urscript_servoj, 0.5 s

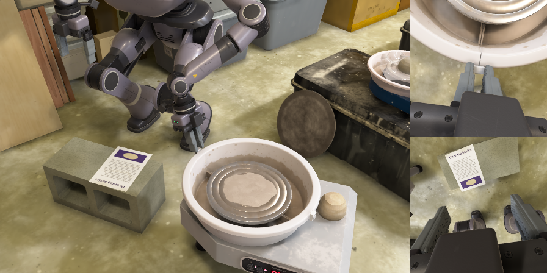R joints 80 -4 -73 66 -106 102 -112, 468 45 646, 0 0 -100, 0 -100 0, 94. L joints 53 58 -88 91 50 -71 122, 411 416 397, 7 31 -95, 97 -23 -1, 16. Torso joints 66. Camera 1287 916 1216, -70 -37 -61, -47 88 0
servoj([1.4007, -0.0777, -1.2790, 1.1556, -1.8548, 1.7752, -1.9627]) # right
rq_move(0) # right
servoj([0.9185, 1.0051, -1.5363, 1.5810, 0.8786, -1.2325, 2.1353]) # left
rq_move(210) # left
set_torso([0.066])

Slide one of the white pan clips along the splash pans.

servoj([1.4010, -0.0769, -1.2783, 1.1567, -1.8542, 1.7757, -1.9623]) # right
servoj([0.9678, 0.8776, -1.4997, 1.3906, 0.9540, -1.3073, 2.1962]) # left
rq_move(254) # left
